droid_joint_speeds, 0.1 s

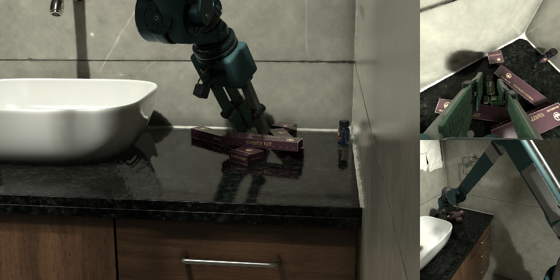R joints -27 44 137 -9 59 18, 977 435 36, 52 11 -85, 20 -98 -1, 39. Torso joints 116. Camera 45 -712 400, 56 79 -26, 81 -58 -2

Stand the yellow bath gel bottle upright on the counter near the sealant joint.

[0.00, -0.03, -0.03, 0.00, 0.01, 0.01, 0.76, 0.000]
